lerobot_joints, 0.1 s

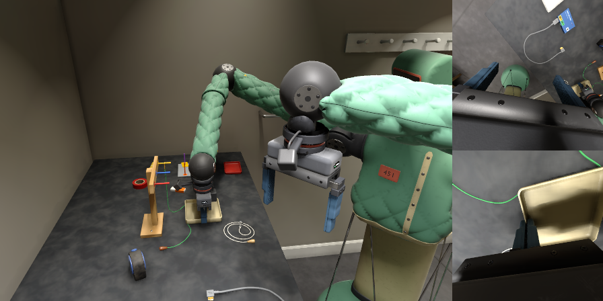R joints -25 113 10 122 -81 66 -103, 592 -499 20, 0 0 -100, -64 -77 0, 2. L joints 118 19 -94 84 -65 98 -115, 780 -53 369, 0 0 -100, 0 -100 0, 110. Torso joints 554. Camera 1196 156 684, -68 -61 -41, -67 74 0
{"right_j1.pos": -24.8, "right_j2.pos": 112.6, "right_j3.pos": 10.3, "right_j4.pos": 121.9, "right_j5.pos": -80.7, "right_j6.pos": 65.6, "right_j7.pos": -103.4, "right_grip.pos": 2, "left_j1.pos": 117.9, "left_j2.pos": 19.1, "left_j3.pos": -93.9, "left_j4.pos": 83.6, "left_j5.pos": -64.6, "left_j6.pos": 98.0, "left_j7.pos": -114.7, "left_grip.pos": 100, "t1.pos": 554.5}

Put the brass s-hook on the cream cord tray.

{"right_j1.pos": -24.0, "right_j2.pos": 112.5, "right_j3.pos": 10.2, "right_j4.pos": 122.0, "right_j5.pos": -80.4, "right_j6.pos": 66.2, "right_j7.pos": -103.7, "right_grip.pos": 0, "left_j1.pos": 118.0, "left_j2.pos": 19.1, "left_j3.pos": -93.9, "left_j4.pos": 83.6, "left_j5.pos": -64.6, "left_j6.pos": 98.0, "left_j7.pos": -114.6, "left_grip.pos": 100, "t1.pos": 554.5}
